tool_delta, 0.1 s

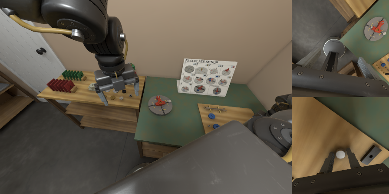R 756 649 293, 0 100 0, 61 0 -79, 37. L -93 284 246, 0 100 0, 92 0 40, 110. Base. Camera 673, 0 76 65, 100 0 0

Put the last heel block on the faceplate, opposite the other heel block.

R500501500500500500500 L500500500 B500500500
